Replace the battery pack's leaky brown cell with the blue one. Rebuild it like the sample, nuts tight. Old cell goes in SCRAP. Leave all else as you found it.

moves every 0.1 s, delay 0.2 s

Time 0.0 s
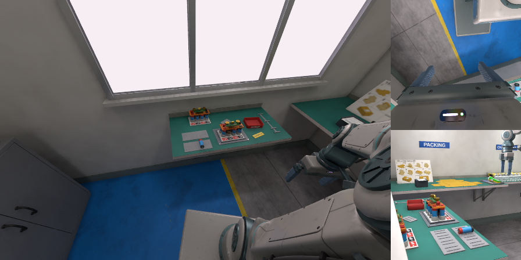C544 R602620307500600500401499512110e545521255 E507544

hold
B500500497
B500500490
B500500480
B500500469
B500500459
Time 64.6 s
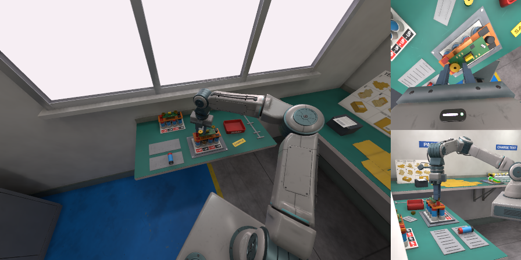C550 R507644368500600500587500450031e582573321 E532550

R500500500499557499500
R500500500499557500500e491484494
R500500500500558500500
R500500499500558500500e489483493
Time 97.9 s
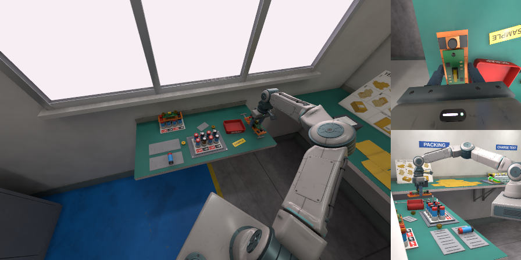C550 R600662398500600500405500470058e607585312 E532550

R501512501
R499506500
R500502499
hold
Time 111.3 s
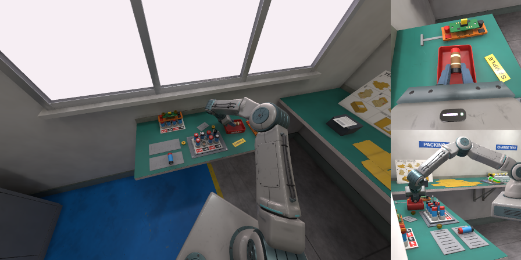C550 R564662402571570511515500401024e562579329 E532550

R500514499
R500509500
R500503500500500500510
R500501500
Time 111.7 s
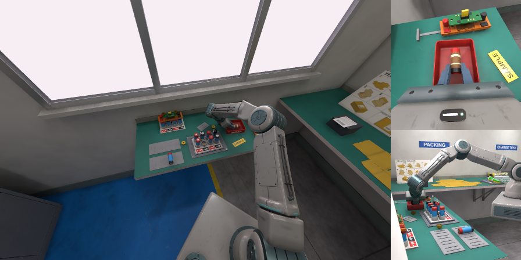C550 R564668402571569511515500401024e562583330 E532550

hold
hold
hold
hold
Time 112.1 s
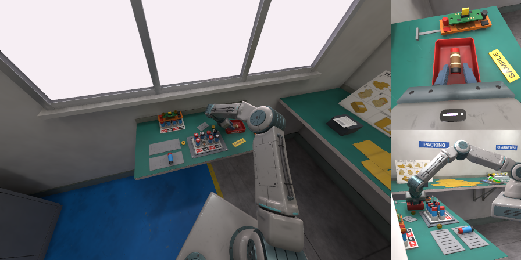C550 R564668402571570511515500401034e562583331 E532550

hold
hold
R500489500500500500508
R500479500
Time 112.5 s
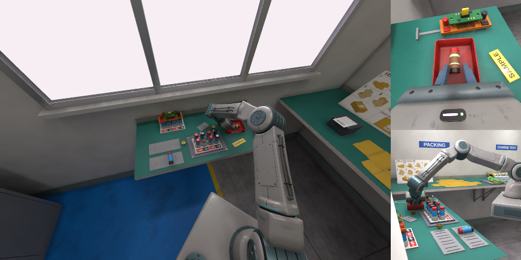C550 R564668402571570511515500401034e562583331 E532550

R500472500
R499472499500499500500
R495468495499496501500
R488465488498492503500e509469484
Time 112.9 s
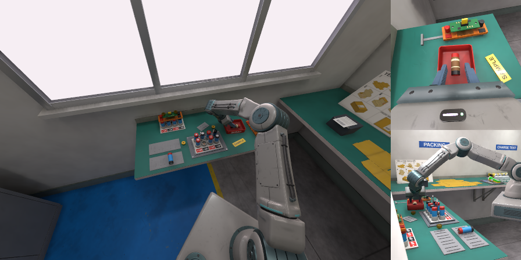C550 R564658402571570511516500401042e562577328 E532550

R479467479497489505500
R470472471497486505500
R464479465497483505500
R462485463497482506500e505467474
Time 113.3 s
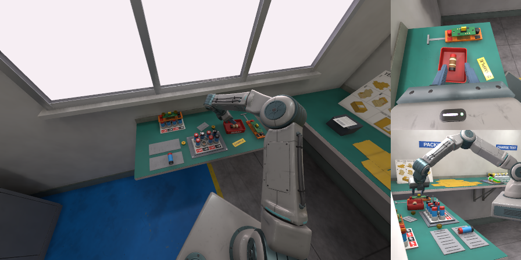C550 R556645394565574519531498405042e565563320 E532550

R463490464496482506500e505473477
R464493466497482505500e503477479
R463496467498482504500
R464498467498481504500
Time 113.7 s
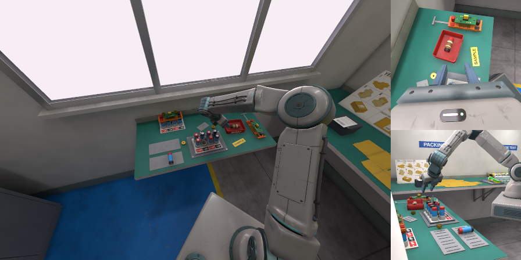C550 R541640379553579531555497416042e567550310 E532550

R465499468498481504500
R466499469499481503500e499486484
R466500470500481503500e498488487
R465502470500481502500e496489488
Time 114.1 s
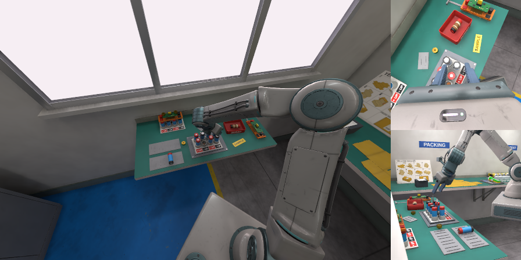C550 R526640366539582543575498434042e566543302 E532550

R465502470500481502500e494490490
R465504470501481502500e493492491
R465504470502481502500e491494494
R464506469503481501500e488496497
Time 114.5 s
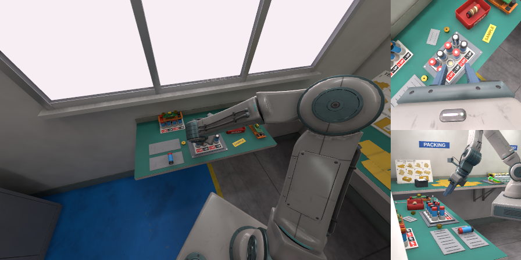C550 R512641353524582552591501458042e563539298 E532550

R463506470503481500500e485498500
R461508470504481500500e483502504
R460510470504481500500e479505509
R459512469505481500500e474509514
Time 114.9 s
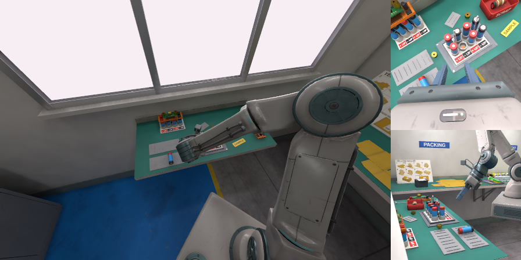C550 R497643340508579560599503484042e557538298 E532550

R456516471505482499500e468515519
R455520474505483499500e462522523
R457525483505485499500e461529526
R463528492505487500500
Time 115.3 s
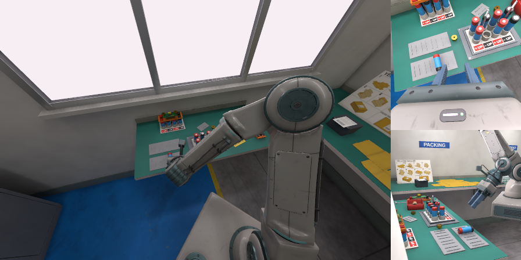C550 R479650328492575566599502510042e544544305 E532550

R475527503504490500500
R486521508503494500500
R495511507502497500500
R498504503
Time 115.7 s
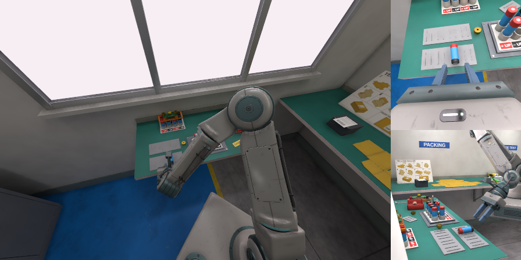C550 R467660328483571568597500525042e533555314 E532550

hold
hold
hold
hold
hold
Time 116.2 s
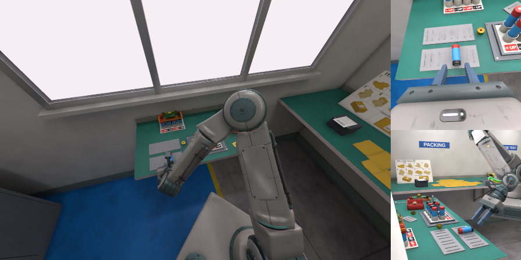C550 R467661329482570569597500526042e532556315 E532550

R500505506
R499510511
R498513513501500500500
R498511512
R498510510
R498509509
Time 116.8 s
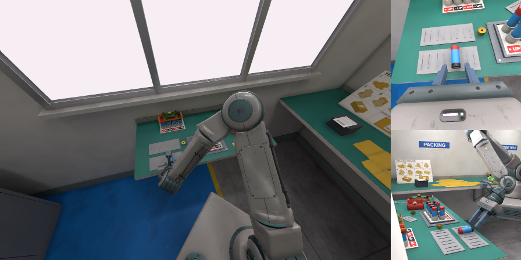C550 R466665333482570569597500526042e532560317 E532550

R499506505
hold
hold
R500499500500500500477
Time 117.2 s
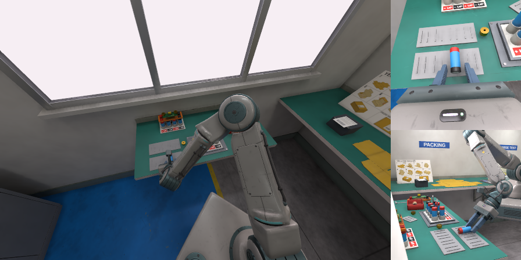C550 R465668336482570569597500526042e531563319 E532550

hold
hold
hold
hold
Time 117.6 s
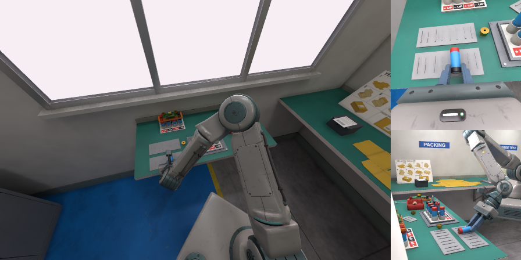C550 R465668336482570569597500526025e531563319 E532550

R500500500500500501493
R500500500500500501504
R500500500500500500500
hold
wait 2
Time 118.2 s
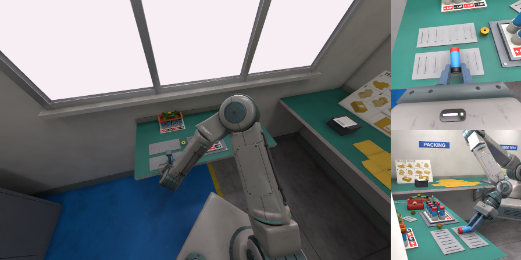C550 R465668336482570569597500526025e531563319 E532550

R501489500499502500500
R504478502499505501500e510483491
R512469506497513503500e517477487
R521469511494521506500e522476486
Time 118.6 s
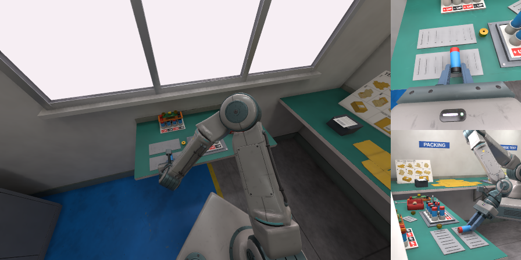C550 R466664336483570569597501523025e533559317 E532550

R524473512492527509500e524479487
R523479511491529512500e524486491
R521484510491529514500e524490494
R519486509491529516500e524492495
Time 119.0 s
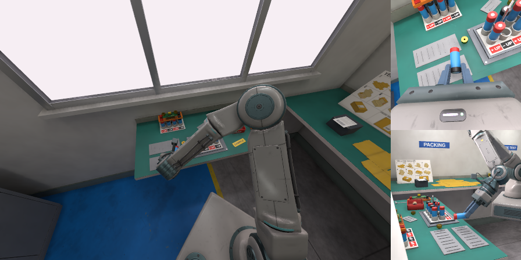C550 R475653341498576564598513487025e543551312 E532550

R517488508492528517500e524494495
R516490508493528518500e524496495
R515490508494527518500e525497495
R514490508494527519500
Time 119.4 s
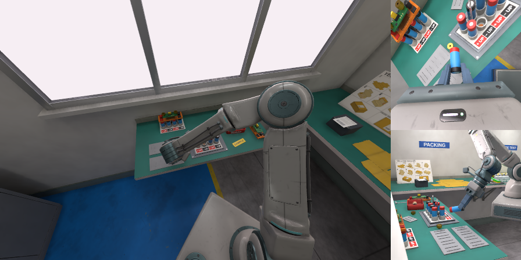C550 R482648344503584554579531447025e553548310 E532550

R513491507495526520500
R513492507495526520500
R513492507496526520500
R513491509497527520500e524498492
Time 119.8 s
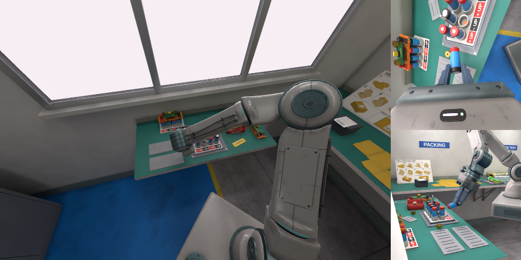C550 R488645347497588547542544421025e563547307 E532550

R513491508497526520500
R513492509497526521500
R513492509498526521500
R513492510499526521500
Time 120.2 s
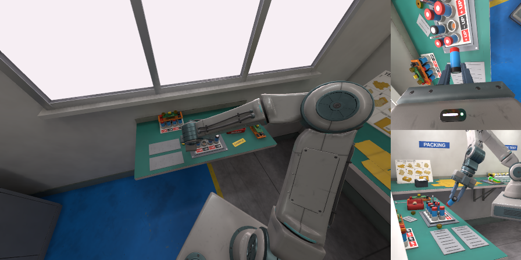C550 R493642351489588545496545411025e573545303 E532550

R514492510500526521500e520497488
R515492510500526521500e520499489
R516492511500527521500e519500489
R517492512501527521500e518501490
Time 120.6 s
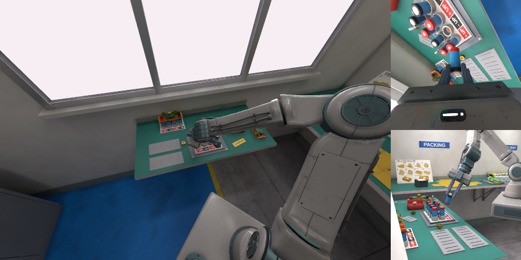C550 R498639355480584551451536421025e581544298 E532550

R519492513502527520500e519504493
R521493514502527520500
R523497515502526519500
R523501516502525517500
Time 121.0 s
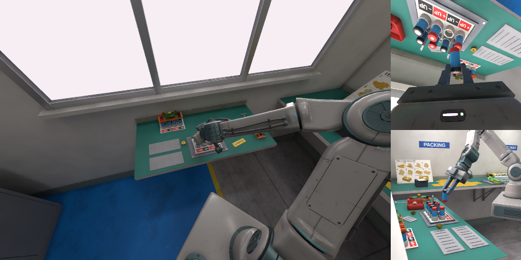C550 R506635361478576561417518447025e589546295 E532550

R518508511501519513500
R510513506501513508500
R504510502501507504500
hold
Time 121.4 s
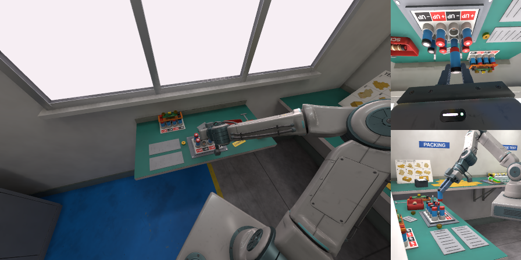C550 R513638365481571568404501472025e596553298 E532550

hold
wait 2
R500500500
hold
hold
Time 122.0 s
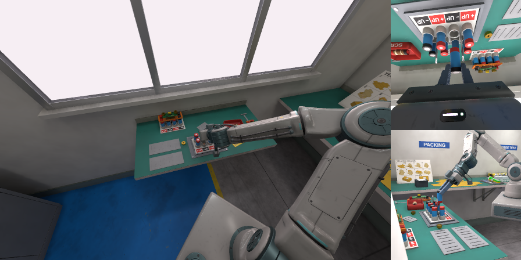C550 R513639366482570569403500475025e597554299 E532550

R499507500
R498515500
R498521500
R499521499
R500519499
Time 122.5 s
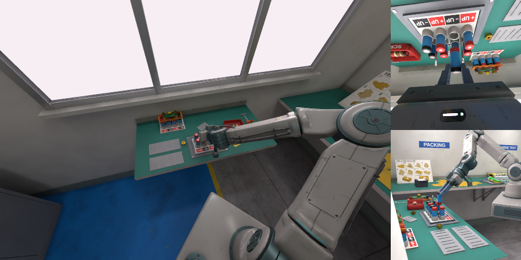C550 R513643366482570569403500475025e597558303 E532550

R500516499499500500500
R501509500
R501502500
hold
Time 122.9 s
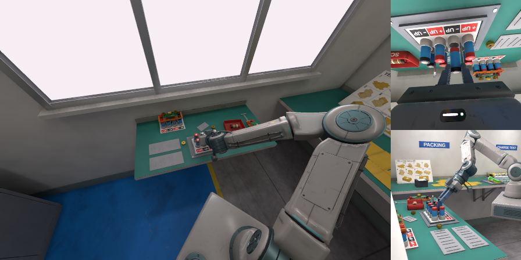C550 R513651365482571568403500475025e597564307 E532550

hold
R500500500
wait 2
R500501500
R500503500
R500505500
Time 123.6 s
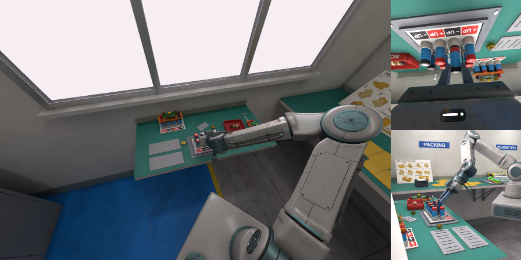C550 R513651366482571568403500475025e597564307 E532550

R500506500
R500506500
R500506500
R500505500
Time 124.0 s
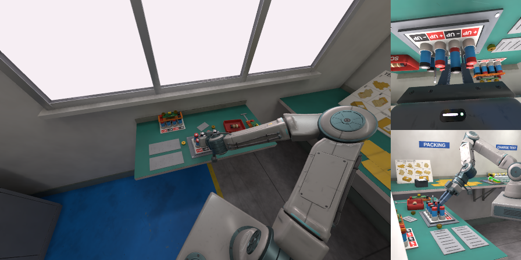C550 R513654366482571568403500475025e597566309 E532550

R500505500
R500506499
R500506499
R500506500
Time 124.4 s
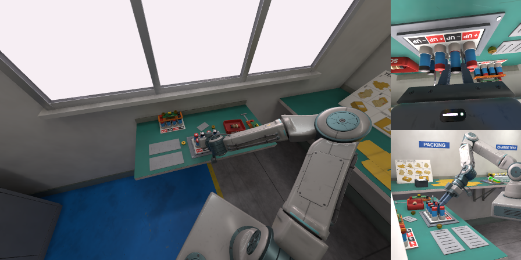C550 R513656366482571568403500475025e598568310 E532550

R500505500
R500505500
R500500500
hold
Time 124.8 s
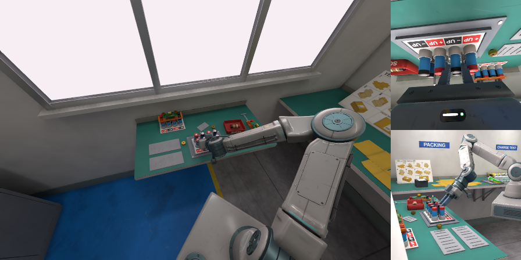C550 R513658366482571569403500475025e598570312 E532550

hold
hold
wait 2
R500500500500500500510
R500500500500500500505
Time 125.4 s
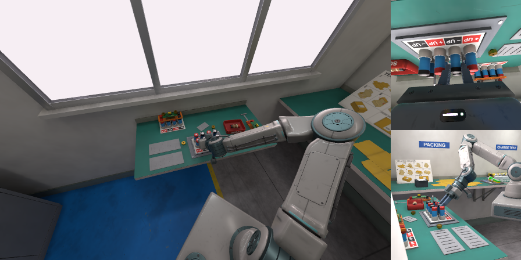C550 R513658366482571568403500475025e598570311 E532550

hold
hold
hold
hold
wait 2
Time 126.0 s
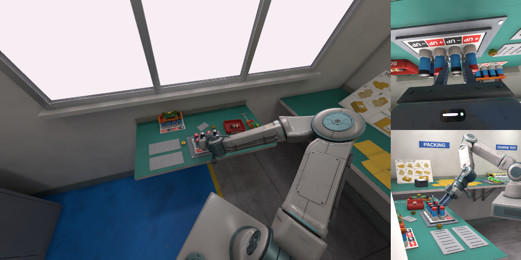C550 R513658366482571568403500475035e598570311 E532550

hold
hold
hold
R502493493
R504485486
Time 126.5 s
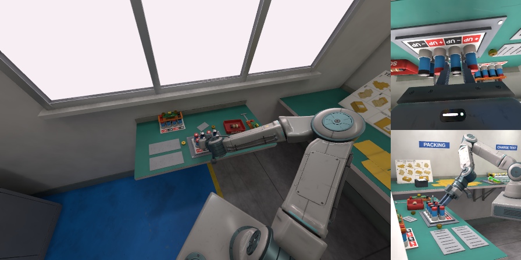C550 R513658366482571568403500475030e598570311 E532550

R506481482500500499500
R509481484500499496500
R519483491501499487500
R530485499501499478500
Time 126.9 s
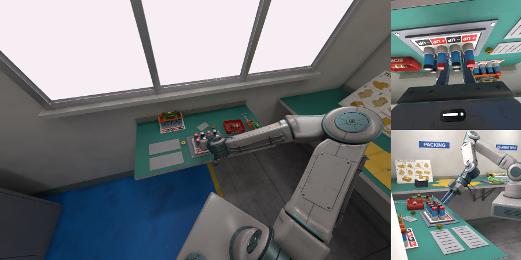C550 R515651360483571568403502474030e599562305 E532550

R540490508499500471500
R548494515495503469540
R552496519490507471500e475482496
R554497520485510475500e483494503
